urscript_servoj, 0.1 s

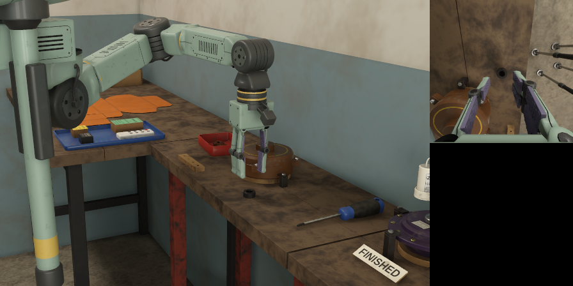R joints -17 105 84 118 74 88 9, 528 -292 872, 0 0 -100, -93 36 0, 45. Torso joints 603. Base. Camera -400 -1068 1282, 69 66 -28, 69 -72 0
servoj([-0.2939, 1.8380, 1.4665, 2.0598, 1.2872, 1.5374, 0.1651])
rq_move(159)
set_torso([0.603])
set_base([0.000, 0.000, 0.0000])

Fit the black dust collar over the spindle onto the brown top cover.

servoj([-0.2889, 1.8059, 1.5253, 2.0824, 1.3446, 1.4973, 0.1490])
set_base([0.000, 0.000, -0.0001])
